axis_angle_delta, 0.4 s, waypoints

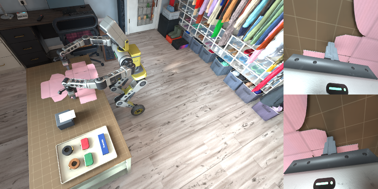R 586 -236 13, 0 0 -100, 0 -100 0, 0. L 585 176 12, 2 1 -100, 0 -100 -1, 0. Base. Camera 389 1099 1104, -29 -53 -80, -91 41 6

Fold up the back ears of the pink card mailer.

right position: 0.0 1.2 3.0; rotation: 1.00 0.02 -0.01 10.8; gripper: 0.0
left position: 0.1 -0.3 -0.1; rotation: -0.79 -0.50 -0.37 0.3; gripper: 0.0
